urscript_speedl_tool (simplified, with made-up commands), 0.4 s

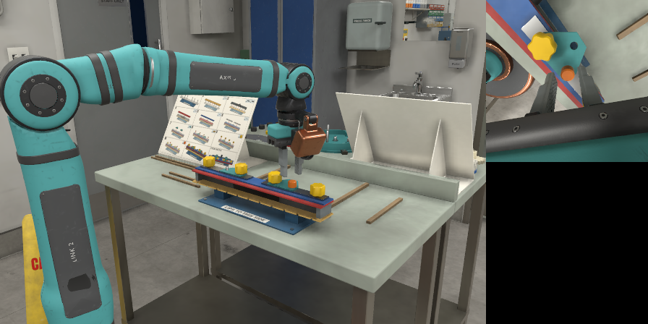R 112 344 1026, 0 100 0, 91 0 41, 31. Base. Camera 477, -1 30 96, 100 3 0

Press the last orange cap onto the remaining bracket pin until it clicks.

speedl(in_tool([0.246, 0.028, -0.039, 0.00, -0.01, -0.37]), a=5)
rq_move(167)
set_base([0.000, 0.000, 0.000])
